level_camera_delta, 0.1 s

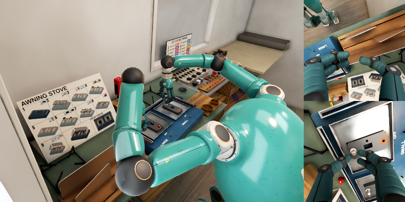R 115 639 985, 5 100 -7, 59 -9 -80, 14, tips 0 -16 145, 12 16 147, -12 14 146. L -47 528 572, 0 100 0, -90 0 -43, 20, tips 0 19 129, 12 -18 131, -12 -18 131. Base. Camera 752, 3 55 83, 100 -5 0

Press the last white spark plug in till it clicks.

R500500500500500500499t500501500i500497500m500500501 L500500500500500500501t500500500i500500500m500500500
